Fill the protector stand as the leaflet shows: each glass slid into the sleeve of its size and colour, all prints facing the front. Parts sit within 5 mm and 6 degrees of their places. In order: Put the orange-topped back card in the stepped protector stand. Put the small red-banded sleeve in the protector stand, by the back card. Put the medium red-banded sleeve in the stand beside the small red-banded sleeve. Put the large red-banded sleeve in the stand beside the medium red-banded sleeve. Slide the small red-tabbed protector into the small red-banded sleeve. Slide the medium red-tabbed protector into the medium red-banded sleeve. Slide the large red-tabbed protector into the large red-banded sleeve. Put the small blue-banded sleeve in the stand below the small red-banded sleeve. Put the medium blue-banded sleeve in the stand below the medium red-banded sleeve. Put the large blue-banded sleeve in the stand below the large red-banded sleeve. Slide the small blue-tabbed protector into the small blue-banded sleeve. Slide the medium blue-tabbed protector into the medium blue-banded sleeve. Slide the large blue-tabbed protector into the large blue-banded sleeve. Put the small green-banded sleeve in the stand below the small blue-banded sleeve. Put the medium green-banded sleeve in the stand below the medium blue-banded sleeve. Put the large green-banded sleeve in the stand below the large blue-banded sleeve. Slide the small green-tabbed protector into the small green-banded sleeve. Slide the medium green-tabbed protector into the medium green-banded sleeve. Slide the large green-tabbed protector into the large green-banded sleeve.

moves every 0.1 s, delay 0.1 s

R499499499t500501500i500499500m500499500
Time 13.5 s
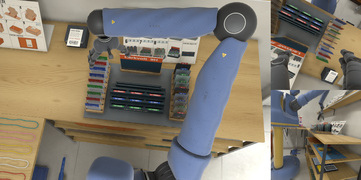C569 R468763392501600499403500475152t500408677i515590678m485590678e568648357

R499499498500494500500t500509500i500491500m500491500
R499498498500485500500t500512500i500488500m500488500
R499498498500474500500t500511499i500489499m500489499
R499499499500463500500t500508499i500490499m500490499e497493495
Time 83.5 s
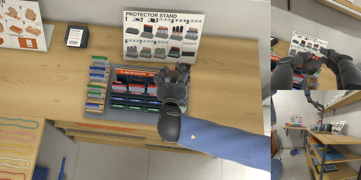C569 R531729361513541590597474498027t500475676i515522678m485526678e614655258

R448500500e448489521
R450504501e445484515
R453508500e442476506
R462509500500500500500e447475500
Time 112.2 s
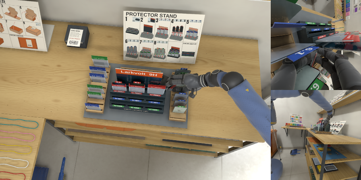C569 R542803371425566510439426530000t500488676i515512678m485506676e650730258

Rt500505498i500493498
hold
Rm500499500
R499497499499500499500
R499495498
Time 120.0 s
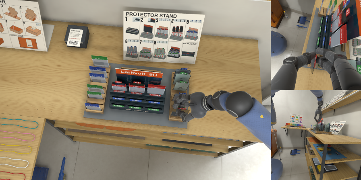C569 R549781335453587513499484599000t500488676i515510678m485505676e662712242

R499499498
R499499497
R499499497
R499499497
R499500498
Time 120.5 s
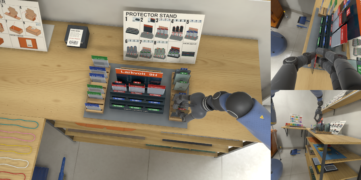C569 R549781334453587513499484599000t500488676i515510678m485505676e662712241

R499500498
R499500499
R499500499
R499501499
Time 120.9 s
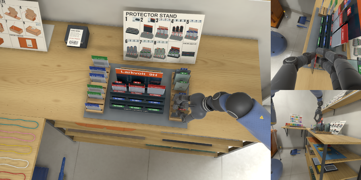C569 R549782334453587513499484599000t500488676i515510678m485505676e662712241

R500501498
R500501498
R501501499500501501500
R501501499
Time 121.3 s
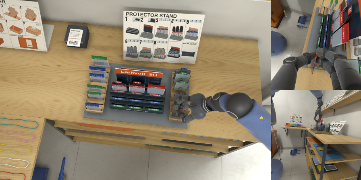C569 R550783334453587514500484599000t500488676i515510678m485505676e663713241

R501501499500500501500e504502496
Re502501498
hold
hold
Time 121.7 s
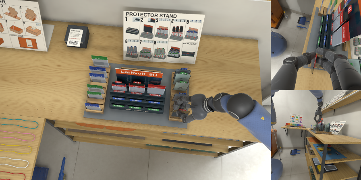C569 R550784334452587514500485599000t500488676i515510678m485505676e663713240

hold
R499499498501500501500
R500501498501500502500
R501504498
R501505499500500501500
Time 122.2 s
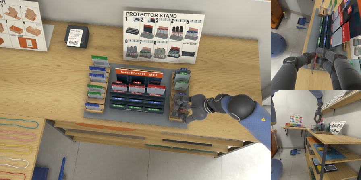C569 R550785334450586514500484599000t500488676i515510678m485505676e664715239

R500505499
R499505499
R499504499
R499502499t500504499i500497499m500495498
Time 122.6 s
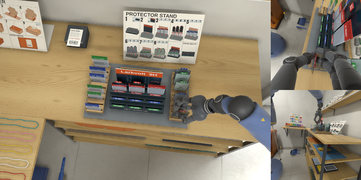C569 R550788334450585514500484599000t500488676i515510678m485505676e665716239

Rt500501500i500499500m500498500
Rt500499500i500501500m500501500
R499499499t500498500i500502500m500502500
Rt500497499i500503499m500503499
Rt500496500i500505500m500504500
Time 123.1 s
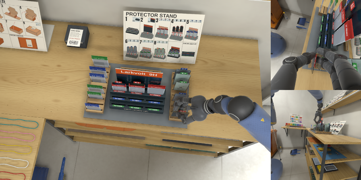C569 R550788334450585514500484599001t500486677i515512679m485507677e665716239

Rt500496500i500505500m500508501
hold
Rm500506501
hold
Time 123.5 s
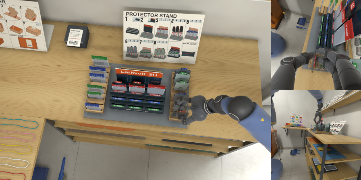C569 R550788334450585514500484599011t500482676i515517678m485514677e665716239

hold
hold
R499495497
R499490496
R499484497
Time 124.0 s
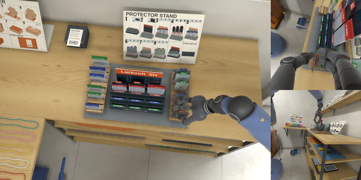C569 R551787333450585514500484599012t500482676i515517678m485516678e665716238

R499481499t500495500i500504499m500505500e500493499
R498477499t500487500i500512499m500513500e499489499
R498474499501499499500t500485500i500515500m500515500
R499474498507493497500
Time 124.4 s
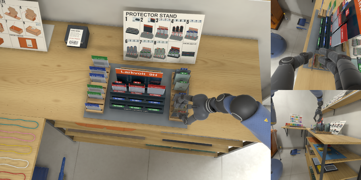C569 R550779333450585514500484599028t500474676i515524677m485524678e664712238

R499475498514484495500
R500478498522475491500
R499482497527469487500
R499487497525471486500e503492493
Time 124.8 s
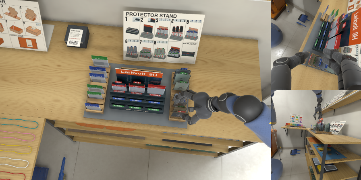C569 R551770333453585522471462588043t500466676i515532678m485532678e665708235

R499491498521475487500e502494495
R499493499519477488500e503496494
R499495498518478488500
R499495497517478488500
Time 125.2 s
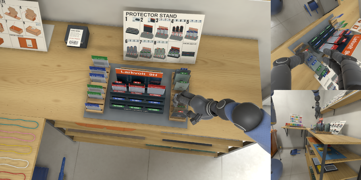C569 R551767333459585532434448554044t500466676i515532678m485532678e666706233

R499496497517478487500
R499496498517479486500
R499496498517479485500
R499497498516479485500e502498496
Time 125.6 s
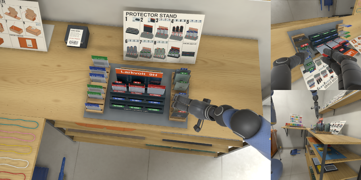C569 R551765333463584541413454516044t500466676i515532678m485532678e667705232

R499498498515479484500
R499498498515479483500
R499500498515479483500
R499499498515479483500
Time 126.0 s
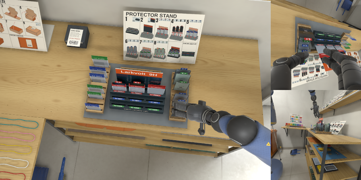C569 R551765333469582548405477478044t500466676i515532678m485532678e667704231

R499499497514480482500e501497497
R499499497514480481500
R498498498514480481500
R499499498513481480500
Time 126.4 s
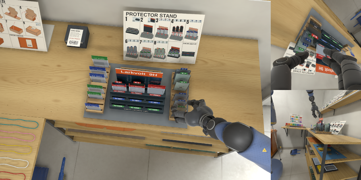C569 R552765333474578556415510448044t500466676i515532678m485532678e667702231

R499499498512481479500
R499499498512481479500
R499499498512481479500e498498500
R499499498511482478500
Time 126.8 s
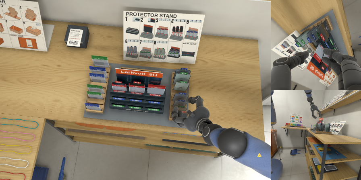C569 R552765333480575563441543431044t500466676i515532678m485532678e666701232

R498499498510482477500
R499499498510482477500
R499499498510483477500
R499499498509483476500e496496504
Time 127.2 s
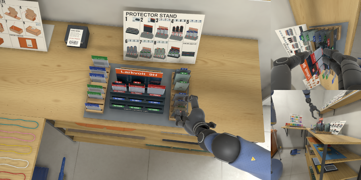C569 R552765333486570570481567428044t500466676i515532678m485532678e664700234

R498500498509484475500
R498500498509484475500
R499501498508484475500
R499501498507485474500e495497507
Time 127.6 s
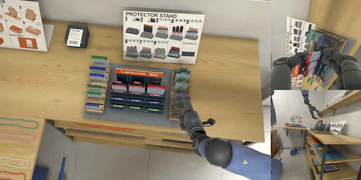C569 R552766333492565576524575439044t500466676i515532678m485532678e661698238

R499501498507485474500
R498501498506486474500e493495508
R499501498506486473500
R499501498506487473500
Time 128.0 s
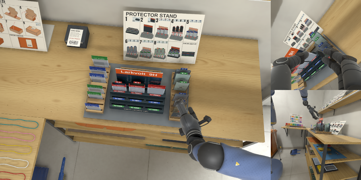C569 R552767333498559581564563455044t500466676i515532678m485532678e657694242

R499503498505488473500e487492512
R498502499504488472500e483478511
R498502499504487471500e480478511
R499504498505486465500
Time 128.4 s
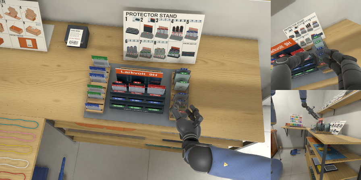C569 R553768333505553585591533475044t500466676i515532678m485532678e649686248

R499508497504485459500e468485526
R498509498503487463500e460474525
R498510499502491472500e457466520
R499513498501496485500e465473514
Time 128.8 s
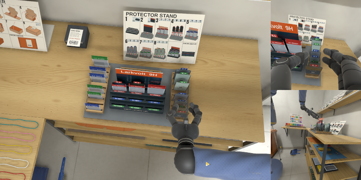C569 R553772333511544589598482496044t500466676i515532678m485532678e633675257

R499515498e481492510
R500515498
R500513499
R499508499
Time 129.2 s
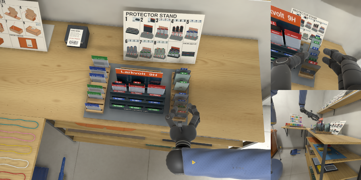C569 R553778333513542590597474498044t500466676i515532678m485532678e626674262

hold
hold
R498498497
hold
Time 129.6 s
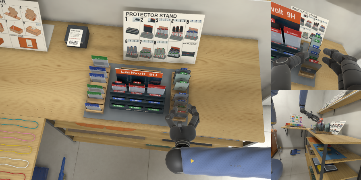C569 R553780333513542590597474498044t500466676i515532678m485532678e626674262

R498504497501501499500e489498507
R497509497503501499500t500503500i500497500m500497500e474494515
R496510497t500502500i500498500m500499500e476493512
R497508498t500503500i500497500m500498500e487496506
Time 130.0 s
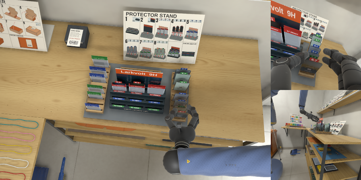C569 R553782332514540591596474497041t500467676i515531678m485531678e616671267

R499504497e497499502
Rt500505499i500496499m500496499
Rt500501500i500499500m500499500
Rt500503500i500497500m500497500
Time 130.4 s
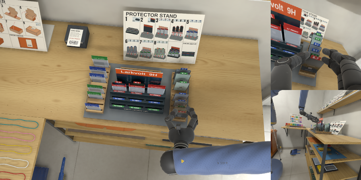C569 R553784332514540591596474496035t500471676i515528678m485529677e614670268

Rt500503501i500496501m500497501
Rt500504501
Ri500497500m500496500
Rt500503499i500498499m500498499
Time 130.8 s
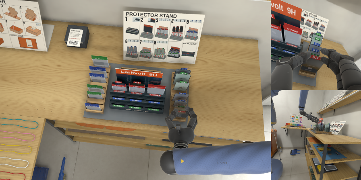C569 R553784332514540591596474496029t500474677i515525678m485527678e613669268

Rt500505498i500496499m500496499
Ri500497499
Ri500497499m500495499
hold
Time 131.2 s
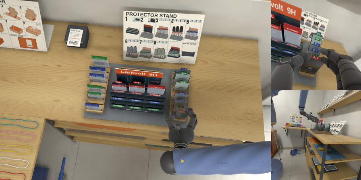C569 R553784332514540591596474496025t500476676i515520677m485526678e613669268

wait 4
R497499497
hold
hold
hold
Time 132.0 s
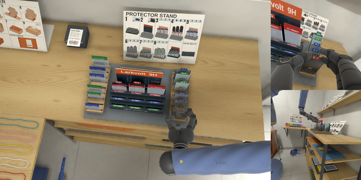C569 R552784332514540591596474496025t500476676i515520677m485526678e612669268

R499495498
R499491498
R498487498
R498485498
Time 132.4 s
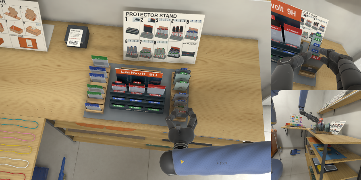C569 R553782332514540591596474496025t500476676i515520677m485526678e614668266

R498488498
R499492498
hold
hold
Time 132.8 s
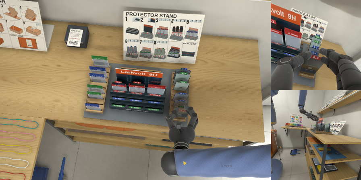C569 R553778332514540591596474496025t500476676i515520677m485526678e616666264

hold
R498490498
R498481498
R498473498e519491481
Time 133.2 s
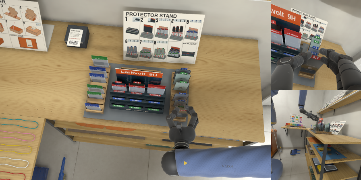C569 R553776332514540591596474496025t500476676i515520677m485526678e618664262

R497467498e519488478
R491459500e515483477
R484454502e508480480
R478452508499499500500e502480481
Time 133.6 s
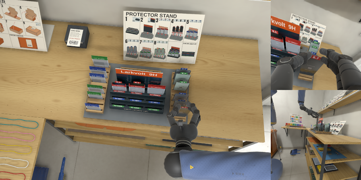C569 R551761332514540591596474496025t500476676i515520677m485526678e621655253

R475453514
R474456522
R475463529
R474467534499500500500
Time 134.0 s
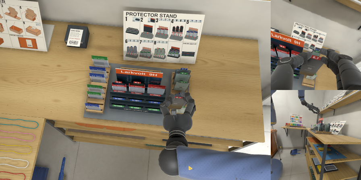C569 R542745338514541590596474497025t500476676i515520677m485526678e618649249

R473470536e486496506
R472473532e483496507
R472476526e483497509
R475483518500499500500e485499509
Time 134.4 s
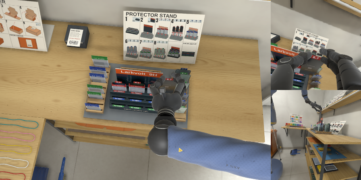C569 R529731355515542589596473497025t500476676i515520677m485526678e608645253

R480491511
R489502504
R496508500
R500507498
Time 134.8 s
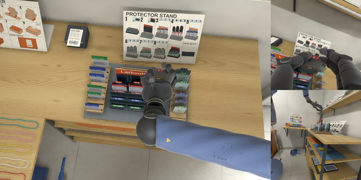C569 R523730360514543589596473498025t500476676i515520677m485526678e604645255

hold
hold
hold
R496501499500502498500
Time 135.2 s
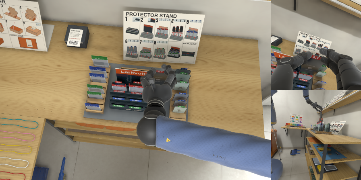C569 R523731360514543589596473498025t500476676i515520677m485526678e604645256

R495505500500503497500
R495507500500503497500
R498506499
R500503500
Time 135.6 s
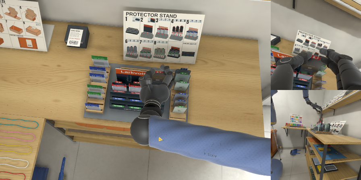C569 R522734360518542589595470495025t500476676i515520677m485526678e597645259

R501501502
R500499504
R499499505
R498499505
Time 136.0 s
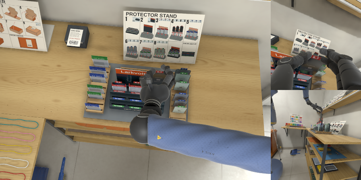C569 R523735362518542589595470494025t500476676i515520677m485526678e597646259

R499500504
R499501501
R500503499
R499504498
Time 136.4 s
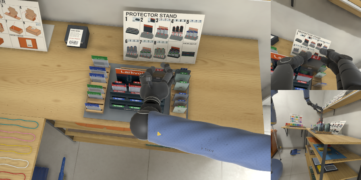C569 R523736364518542589595470494025t500476676i515520677m485526678e597647260

R499504498
hold
hold
hold
